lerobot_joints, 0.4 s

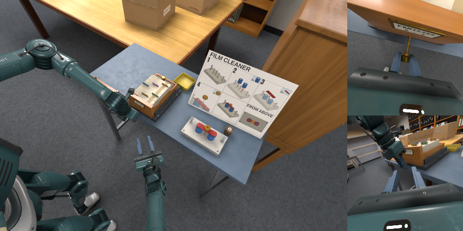R joints 63 47 -112 88 -134 -41 17, 479 -88 82, 40 92 -2, 92 -40 0, 36. L joints 81 18 -107 85 -117 69 92, 525 69 33, 31 9 -95, 26 -97 -1, 20. Torso joints 469. Base. Camera 330 -379 771, 41 37 -83, 75 -66 7
{"right_j1.pos": 63.2, "right_j2.pos": 47.4, "right_j3.pos": -111.8, "right_j4.pos": 87.9, "right_j5.pos": -133.8, "right_j6.pos": -41.5, "right_j7.pos": 16.6, "right_grip.pos": 33, "left_j1.pos": 80.6, "left_j2.pos": 17.7, "left_j3.pos": -107.4, "left_j4.pos": 84.6, "left_j5.pos": -117.5, "left_j6.pos": 69.1, "left_j7.pos": 91.9, "left_grip.pos": 19, "t1.pos": 469.0, "forward.pos": 0.0, "left.pos": 0.0, "turn_left.pos": 0.0}

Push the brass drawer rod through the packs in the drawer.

{"right_j1.pos": 63.1, "right_j2.pos": 47.3, "right_j3.pos": -111.8, "right_j4.pos": 87.7, "right_j5.pos": -133.8, "right_j6.pos": -41.6, "right_j7.pos": 16.6, "right_grip.pos": 33, "left_j1.pos": 81.0, "left_j2.pos": 16.5, "left_j3.pos": -107.8, "left_j4.pos": 78.4, "left_j5.pos": -115.1, "left_j6.pos": 66.6, "left_j7.pos": 87.1, "left_grip.pos": 0, "t1.pos": 469.7, "forward.pos": 0.2, "left.pos": 0.1, "turn_left.pos": 0.0}
